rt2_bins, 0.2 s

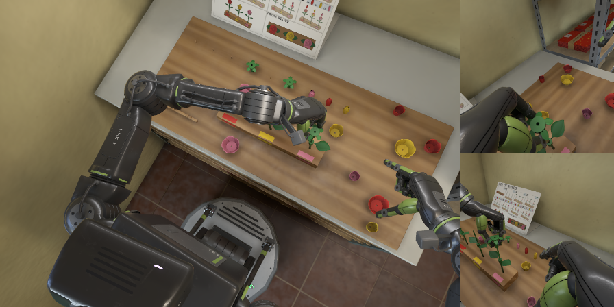R 419 -318 277, -9 53 -84, 95 30 8, 72, tips 15 -12 123, 16 105 124, 6 44 74, -10 40 66, -22 39 60. L 484 -123 211, -16 -32 -93, -91 42 1, 2, tips 14 -32 124, 16 -55 126, 6 -44 68, -10 -41 61, -21 -40 55. Base. Camera 231 -142 1017, 12 22 -97, 49 -86 -14

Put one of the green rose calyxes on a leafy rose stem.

0 128 128 128 128 128 128 64 128 128 128 128 128 128 128 128 128 128 128 128 128 128 128 128 128 117 128 128 128 255 128 128 128 128 128 128 128 128 128 128 128 128 128 128 128 128 128 128
